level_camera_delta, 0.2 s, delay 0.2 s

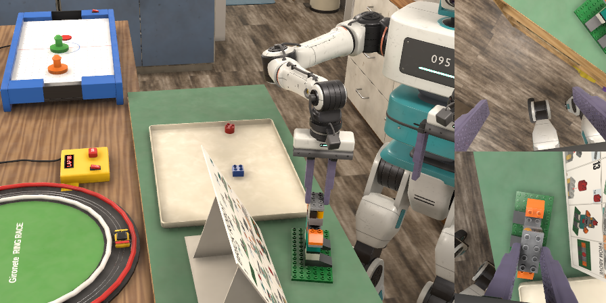R 227 871 1258, 0 100 -1, -100 0 9, 31. L 493 789 1197, 0 100 0, -80 0 60, 128. Base. Camera 1042, 1 51 86, 100 -2 0

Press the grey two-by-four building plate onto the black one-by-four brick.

R500512500501500500470 L499501499500500500500 B500500500
